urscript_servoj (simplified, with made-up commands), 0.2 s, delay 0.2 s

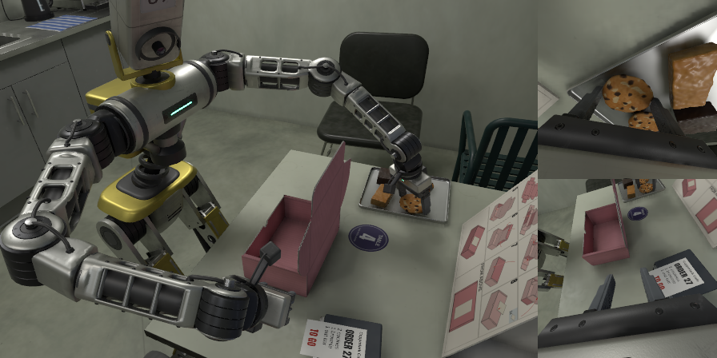R joints 91 56 -100 73 -38 76 -89, 496 -241 930, -7 74 -67, 100 10 0, 45. L joints 88 28 -122 51 -90 61 -94, 609 336 770, 17 26 -95, -84 54 0, 83. Torso joints 357. Base. Camera 762 -648 1521, -44 69 -58, 86 51 -6
right: servoj([1.5926, 0.9766, -1.7497, 1.2735, -0.6579, 1.3272, -1.5551])
right: rq_move(151)
left: servoj([1.5345, 0.4877, -2.1325, 0.8896, -1.5632, 1.0577, -1.6454])
left: rq_move(62)
set_torso([0.357])
set_base([0.000, 0.000, 0.0000])

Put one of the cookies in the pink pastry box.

right: servoj([1.5927, 0.9772, -1.7497, 1.2744, -0.6579, 1.3269, -1.5550])
left: servoj([1.5484, 0.4975, -2.1334, 0.9093, -1.5656, 1.0651, -1.6397])
left: rq_move(69)
